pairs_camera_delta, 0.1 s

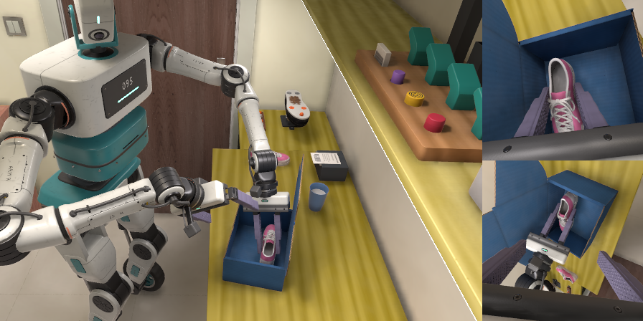R -28 130 1034, 48 31 82, -87 28 40, 128. L 81 258 1189, 6 98 17, -97 2 23, 42. Base. Camera 974, 6 -80 -60

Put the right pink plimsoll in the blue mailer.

R: position x=+0 y=+0 z=+0 | L: position x=+3 y=+18 z=+13 rotation rx=+0.0 ry=+0.1 rz=-0.3 grip=-8 | base forward=+0 left=+0 turn_left=+0.0
